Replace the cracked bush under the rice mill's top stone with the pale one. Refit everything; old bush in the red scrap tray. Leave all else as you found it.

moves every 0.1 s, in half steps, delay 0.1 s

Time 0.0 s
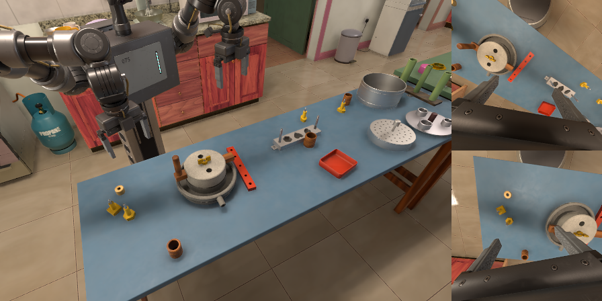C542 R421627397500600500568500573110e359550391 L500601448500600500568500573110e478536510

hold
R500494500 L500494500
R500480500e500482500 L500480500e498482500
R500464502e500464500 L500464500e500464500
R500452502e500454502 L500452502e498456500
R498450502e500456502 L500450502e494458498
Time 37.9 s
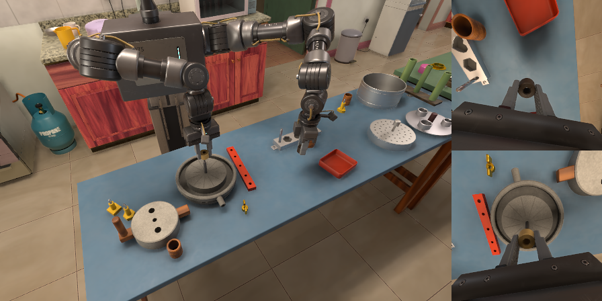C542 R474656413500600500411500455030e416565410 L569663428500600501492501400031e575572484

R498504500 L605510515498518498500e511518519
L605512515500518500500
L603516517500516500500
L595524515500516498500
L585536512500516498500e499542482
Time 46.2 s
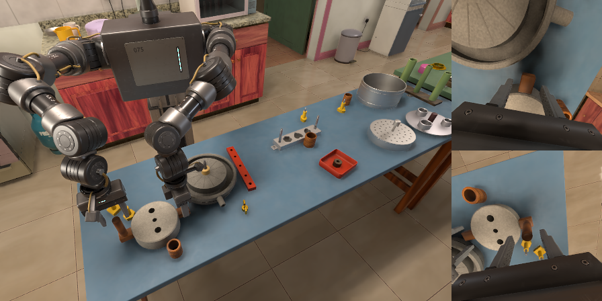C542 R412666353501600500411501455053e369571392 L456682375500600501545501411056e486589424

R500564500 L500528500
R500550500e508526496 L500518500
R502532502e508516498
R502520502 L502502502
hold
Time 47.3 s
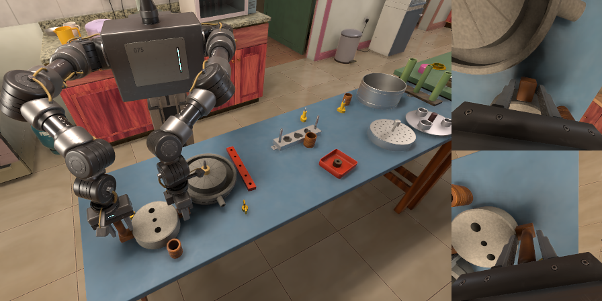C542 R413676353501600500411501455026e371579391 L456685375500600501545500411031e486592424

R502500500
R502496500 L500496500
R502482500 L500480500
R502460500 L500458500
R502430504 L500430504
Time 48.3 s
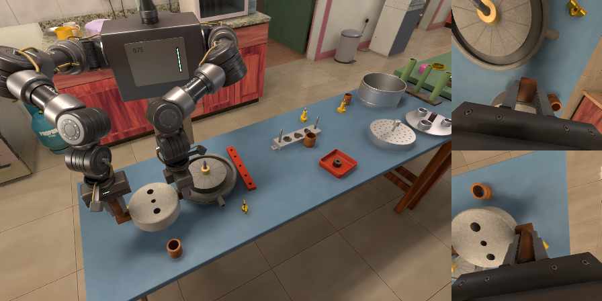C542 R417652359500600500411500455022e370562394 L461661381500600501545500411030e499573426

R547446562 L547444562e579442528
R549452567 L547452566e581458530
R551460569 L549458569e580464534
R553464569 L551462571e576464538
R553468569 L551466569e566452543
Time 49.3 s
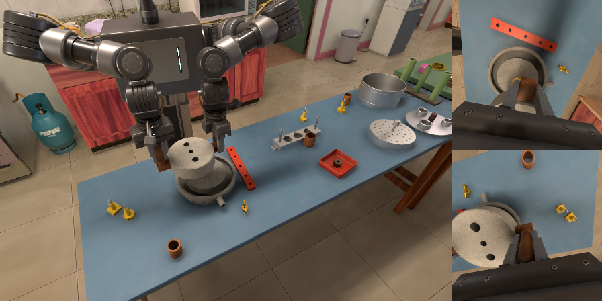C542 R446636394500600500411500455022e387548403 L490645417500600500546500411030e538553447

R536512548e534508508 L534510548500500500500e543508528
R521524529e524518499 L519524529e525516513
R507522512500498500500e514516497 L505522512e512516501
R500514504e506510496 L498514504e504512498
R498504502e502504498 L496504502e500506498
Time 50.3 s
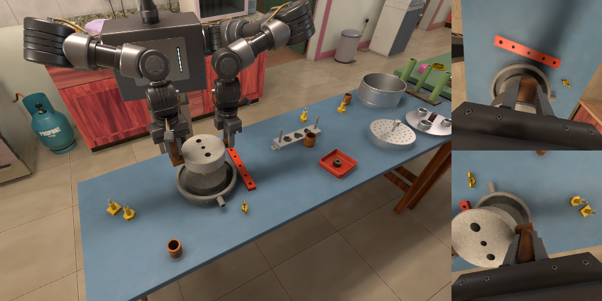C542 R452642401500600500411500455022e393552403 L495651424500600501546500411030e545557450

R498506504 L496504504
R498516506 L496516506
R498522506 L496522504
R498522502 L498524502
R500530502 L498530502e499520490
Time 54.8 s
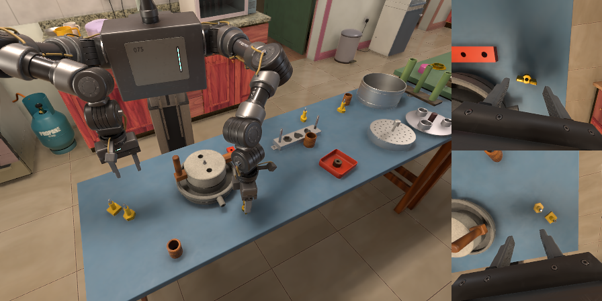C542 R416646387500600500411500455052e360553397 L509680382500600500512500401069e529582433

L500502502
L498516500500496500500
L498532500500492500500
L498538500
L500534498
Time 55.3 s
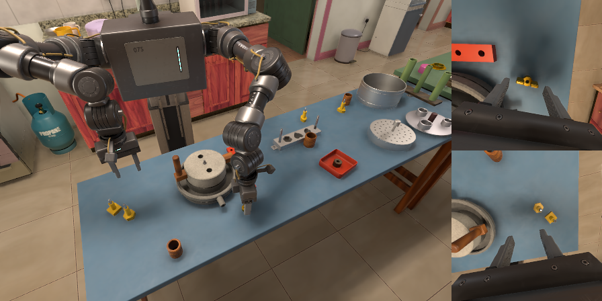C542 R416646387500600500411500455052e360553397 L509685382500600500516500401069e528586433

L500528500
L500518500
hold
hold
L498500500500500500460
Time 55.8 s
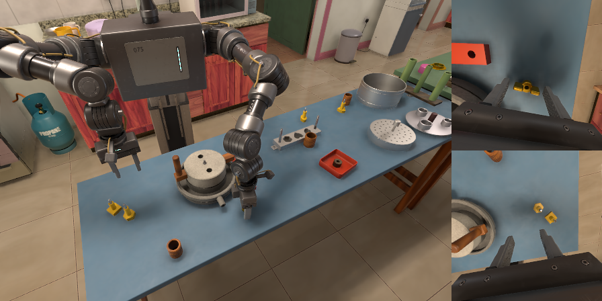C542 R416646387500600500411500455052e360553397 L509690382500600500516500401069e527589432

L500500502500500500460
L500500502500500500460
L500498500500500500460
L500498500500500500490
L500500500500500500490
L500496500500500500490
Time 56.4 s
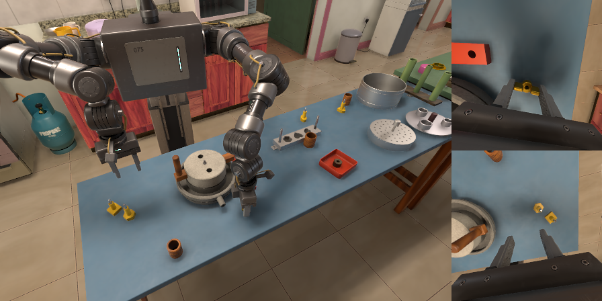C542 R416646387500600500411500455052e360553397 L509690382500600500516500401048e528590432

L498480500
L498458502
L494434506
L489414511
L479408519e509430514
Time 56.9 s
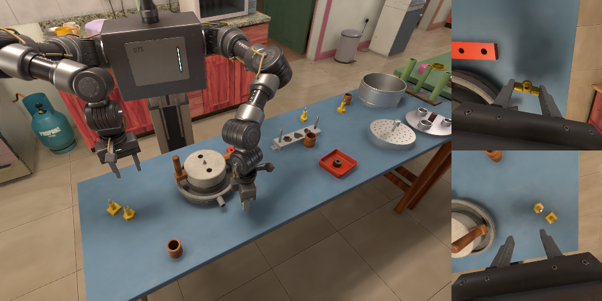C542 R416646387500600500411500455052e360553397 L508677383500600500516500401048e530580434

L469412528
L458420538
L448434545
L439452553
L433464559
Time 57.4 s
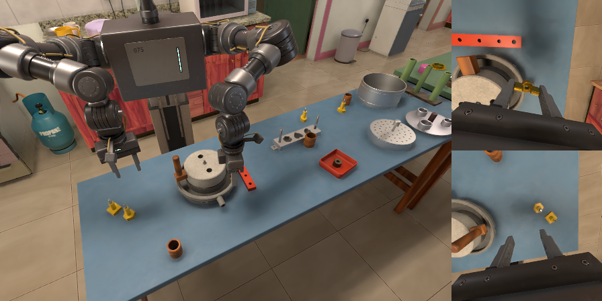C542 R416646387500600500411500455052e360553397 L496657394500600500516500401048e532566438

L427472562
L427480562e482480497
L431488561e478482495
L435494557
L454508540
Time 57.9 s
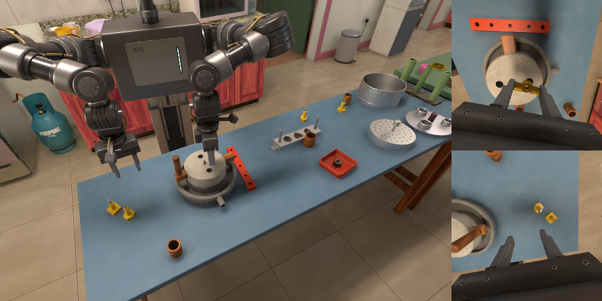C542 R416646387500600500411500455052e360554397 L477652410500600500516500401048e527561437

L473520523
L488524509
L498518502
hold
hold
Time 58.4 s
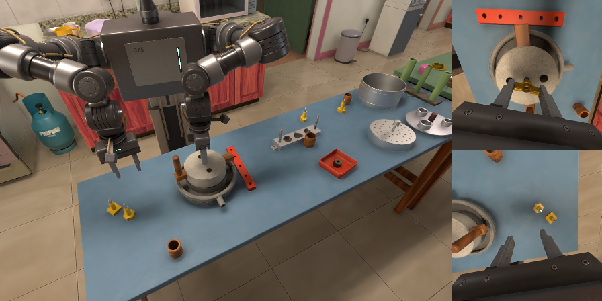C542 R417646386500600500411500455052e360553397 L474657413500600501516501401048e525564435

hold
hold
L500508500
L500516500
L500518500
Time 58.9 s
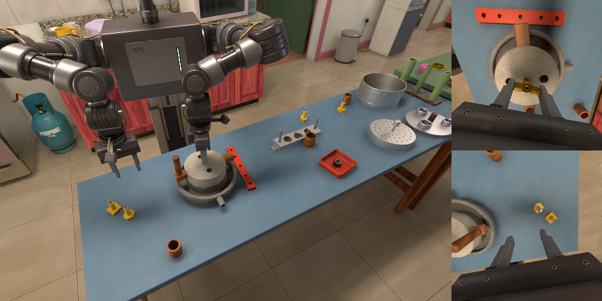C542 R416646387500600500411500455052e360553397 L473659413500600500516500401048e525566435

L498516502
L498512502
L500510500500504500500
L502506500500522500500
L500502500500542500500
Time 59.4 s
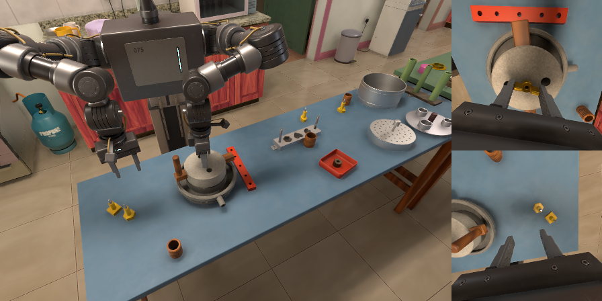C542 R416646387500600500411500455052e360553397 L473661413500600500509500400048e525568434

L500500500500564500500
L500500500500580500500e494484502
L500498500500584500500
L500498500498582500500
L500498500500568500500
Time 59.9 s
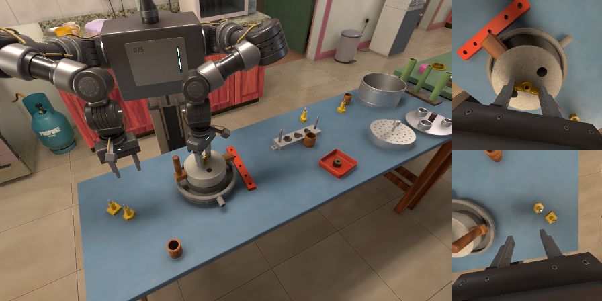C542 R416646387500600500411500455052e360553397 L473661413500600501437501422048e524565435

L500498500500548500517
L500498500500526500500
hold
L500498500
L502498498
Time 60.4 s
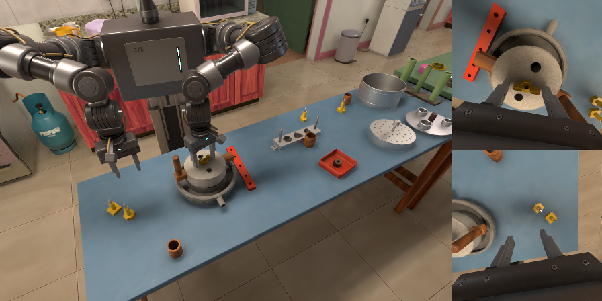C542 R416646387500600500411500455052e360553397 L473661413500600501425501434065e523564435

L512496491
L523492487
L528490499e523484515
L525492517498498500500
L497494528498488500500
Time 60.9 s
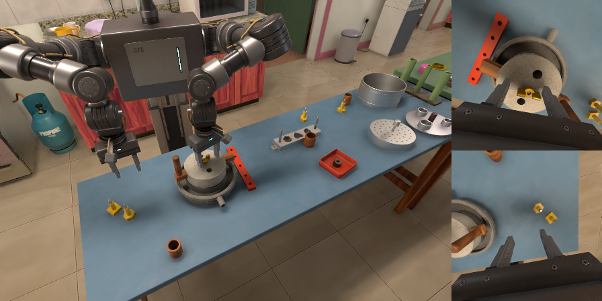C542 R416646386500600500411500455052e360553397 L479659413500600500426500433065e528562437

L468498532500478500500
L464500542502474500500
L480500549500472500500
L501500550500472500500
L522500543500472502500
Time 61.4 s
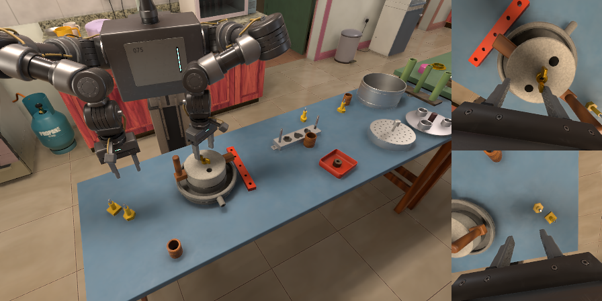C542 R416646386501600500411501455052e360553397 L474659424500600500444500417065e527562437

L535500526502472502500
L540500504502472500500
L533500482500472500500
L520500467500472500500
L498502460500472500500
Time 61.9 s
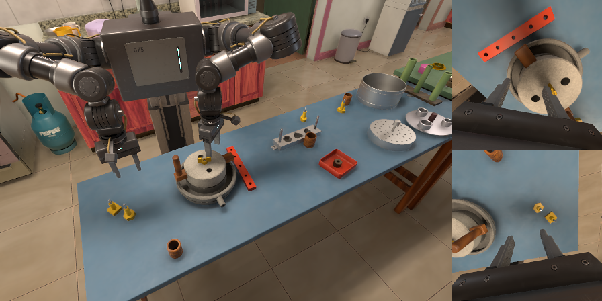C542 R416646387500600500411500455052e360553397 L482659424499600500468500405065e535564440

L480502457500472498500e469498482
L462500466500472498500
L447500479500472500500
L442500501500472500500
L449500521500472500500
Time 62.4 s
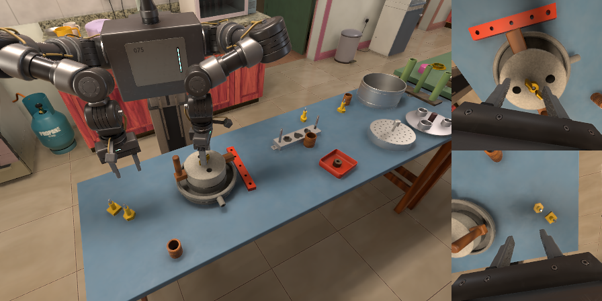C542 R416646386500600500411500455052e360553397 L470659418500600501497501400065e524564435

L464498538498472502500
L482500547500472502500
L504500544500472500500
L522500535500472500500
L533500516500472500500
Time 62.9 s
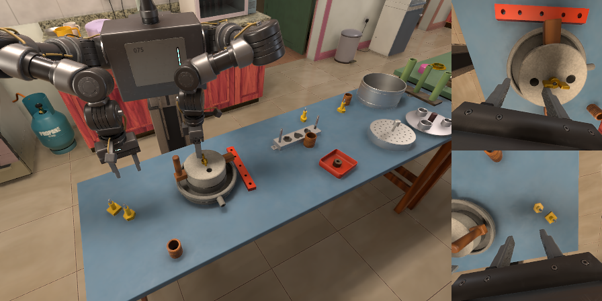C542 R416646387501600500411500455052e360553397 L469659427500600500521500402065e524565435

L538500496502472500500
L531500476502472500500e523498511
L520500461500472500500e510498504
L504500462500478500500e496500498
L494502466500482500500
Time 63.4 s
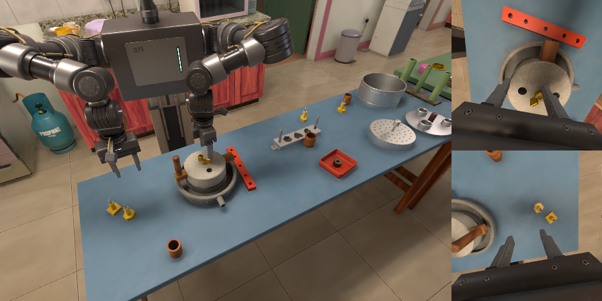C542 R416646387500600500411500455052e360553397 L475659420500600501546501411065e529565436

L502504468
L511506471
L503508476
L491508482
L487506487
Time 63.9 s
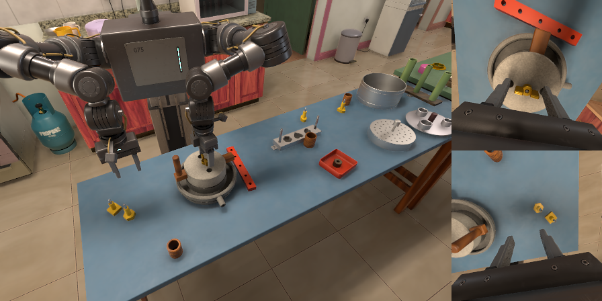C542 R417646387500600500411500455052e360553397 L474661414500600501549501413065e526567435

L488502493
hold
hold
hold
hold
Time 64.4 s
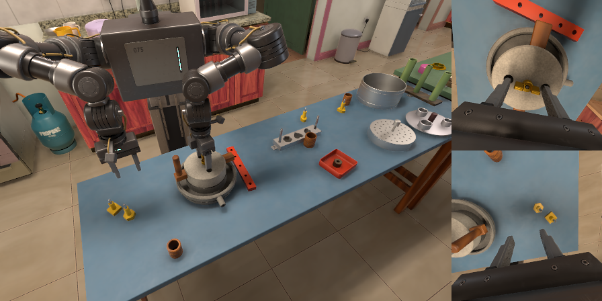C542 R417646387500600500411500455052e360553397 L473661413500600501548501413065e525568434

L500500500500500500493
hold
hold
hold
L500500500500500500493
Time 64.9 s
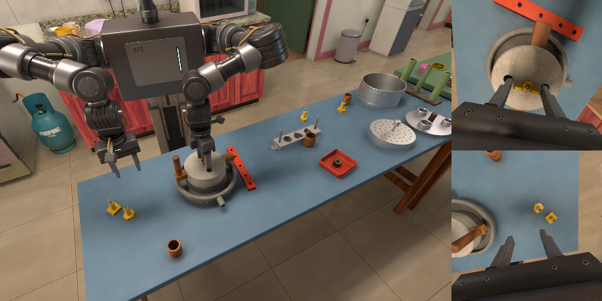C542 R416646387500600500411500455052e360553397 L473661413500600501548501413058e525568434

hold
L500500500500500500493
hold
L500500502500504500500
L500500502500526500500
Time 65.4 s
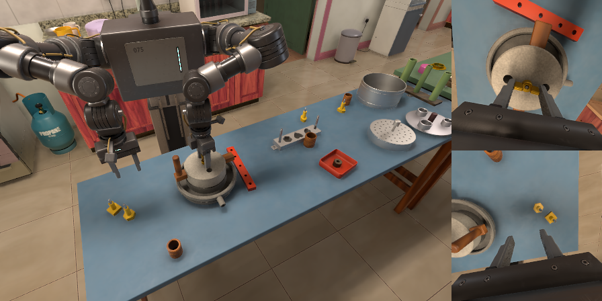C542 R416646387500600500411500455052e360553397 L473662413500600501545501411049e525568434

L500500502500550500493
L500500500500576500504
L500500500500592500500e492482502
L500500500498598500500
L500500500498598500500
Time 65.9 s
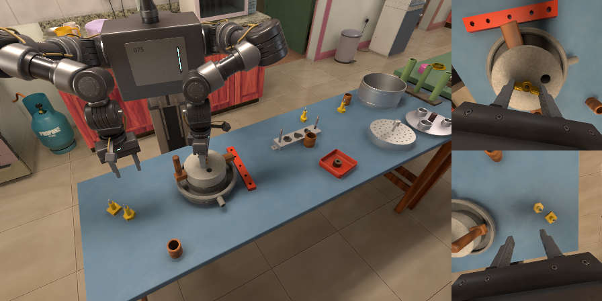C542 R416646387500600500411500455052e360553397 L473662413500600501469501405048e524565434

L500500500500572500500
L500500500500542500500
L500500500498520502500
hold
hold
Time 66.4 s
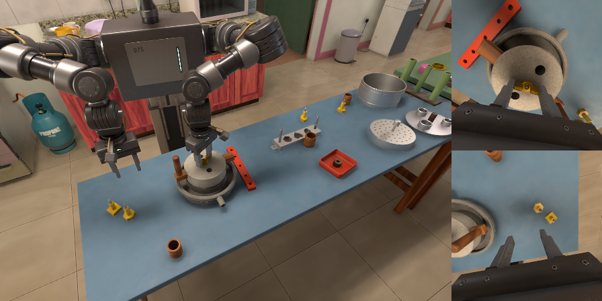C542 R416646387500600500411500455052e360553397 L473662413500600501443501418048e523564435

hold
L500500500500522500500
L500500500500544500500e496488502
L500500500500552502500
L500500500500548502500
L500500500500530502500
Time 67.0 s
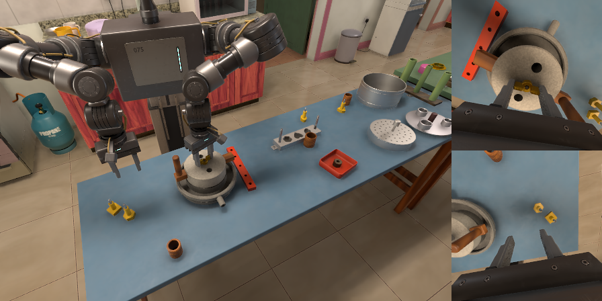C542 R416646387500600500411500455052e360553397 L473662413500600501421501439048e522562435

hold
hold
L498500500500522500500
L498500500500544500500
L498500500500552502500
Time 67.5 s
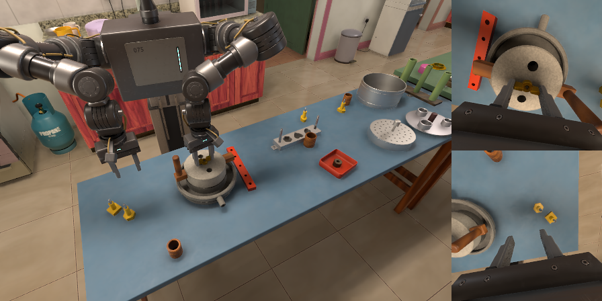C542 R416646387500600500411500455052e360553397 L473662413500600501410501456048e522561435

L498500500500550502500
L498500500500530502500
L498500500500510502500
Le498494502
hold
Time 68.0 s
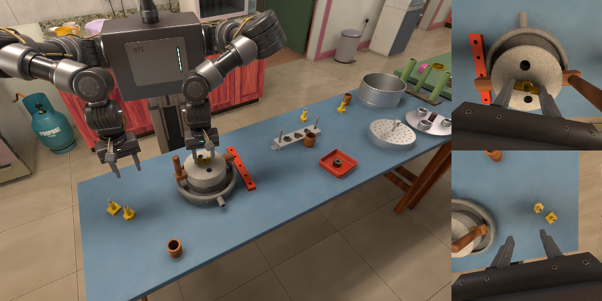C542 R417646387500600500411500455052e360553397 L473662413500600501401500483048e521560435

hold
L498500500500522502500
L498500500500544502500
L498500500500552502500
L498500500500550502500
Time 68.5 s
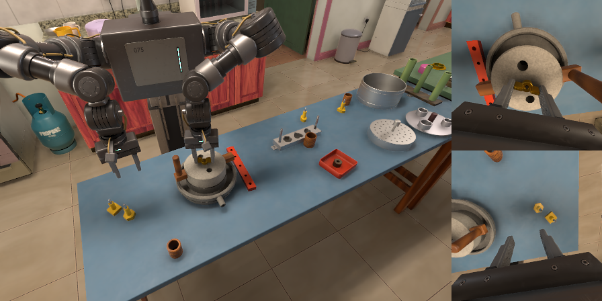C542 R417646387500600500411500455052e360553397 L473662413500600500400500509048e520559435

L498500500500532502500
hold
hold
L498500500500522502500
L498500500500544502500
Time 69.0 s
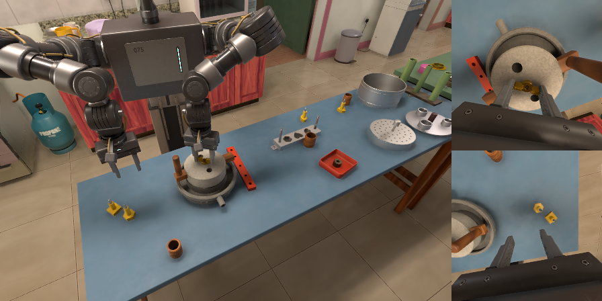C542 R417646387500600500411500455052e360553397 L474662413500600500403500525048e520558435

L498500500500552502500
L498500500500548502500e492490502
L498498500500530502500
hold
hold
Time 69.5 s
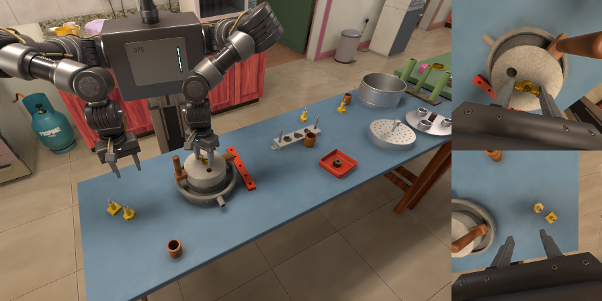C542 R416646387500600500411500455052e360553397 L474662413500600500419500559048e518556436

L498498500500522502500
L498498500500544502500
L498498500500552502500
L498498500500548502500
L498498500500530502500
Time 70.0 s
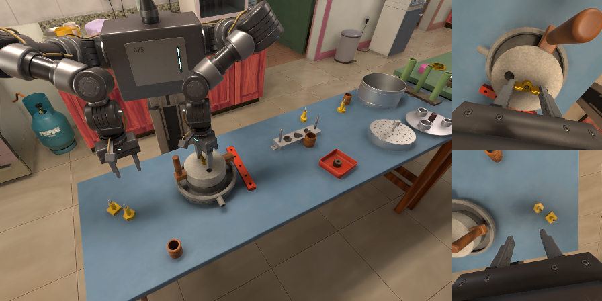C542 R416646387500600500411500455052e360553397 L474662413500600500441500581048e518555436

hold
L498498500500502502500
hold
L498498500500504502500
L498498500500522502500
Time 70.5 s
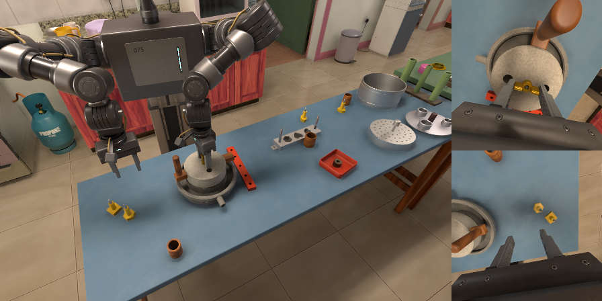C542 R417646387500600500411500455052e360553397 L474662413500600500450500586048e518555436

L498498500502542502500
L498498500502550502500
L496498500500550502500e492486504
L496498500502530500500
L498498502502514500500
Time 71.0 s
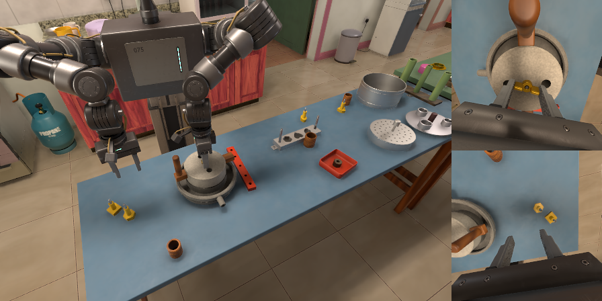C542 R417646387500600500411500455052e360553397 L473662413500600500482500598049e516553436

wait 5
L498496502
hold
hold
L498496502500510500531
hold
hold
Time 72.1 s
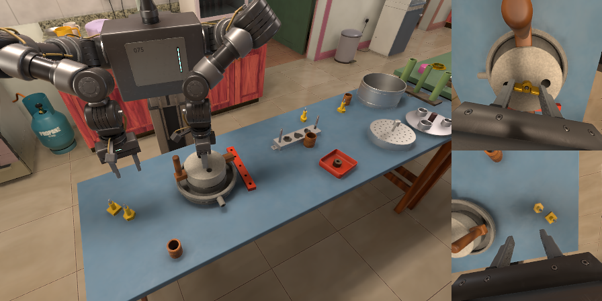C542 R417646386500600500411500455052e360553397 L473661413500600500483500599058e516553436

hold
hold
hold
L502490500
L502468500
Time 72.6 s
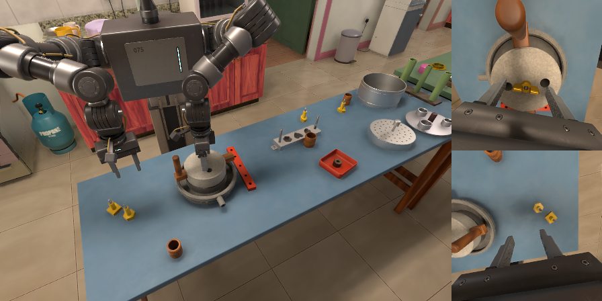C542 R416646386500600500411500455052e360553397 L473659413500600500486500599079e516552437

L504444508
L507422520
L514414535
L521422551
L521440553
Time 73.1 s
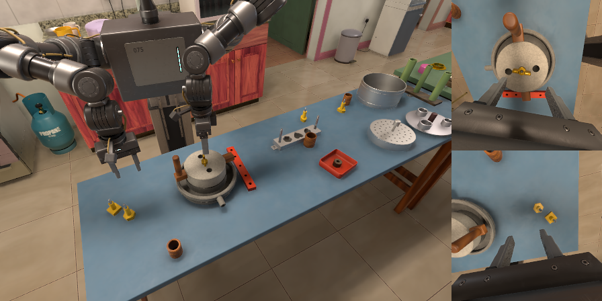C542 R416646387500600500411500455052e360553397 L476641420500600500486500599079e522538448

L520458543
L515474529
L507484518
L501492510
L500496504
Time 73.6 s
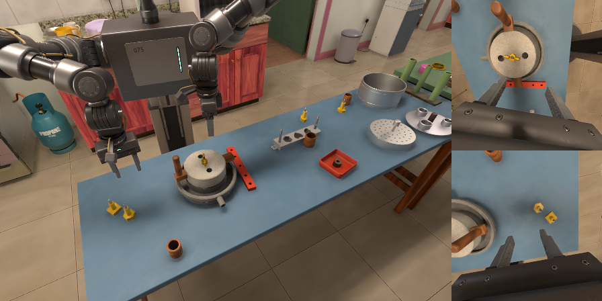C542 R416646387500600500411500455052e360553397 L479634428500600500486500599079e527532455

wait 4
L500500500
L500502498
hold
hold
hold
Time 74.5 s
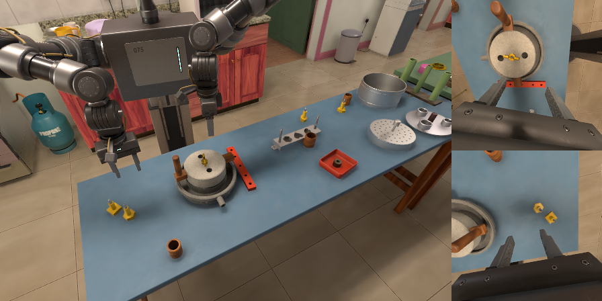C542 R416646387500600500411500455052e360553397 L480634428500600500486500599079e527533455

hold
hold
hold
hold
hold
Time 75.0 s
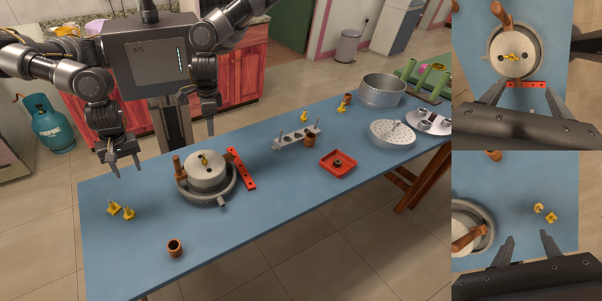C542 R416646387500600500411500455052e360553397 L479634428500600500486500599079e527533455

hold
hold
hold
hold
hold
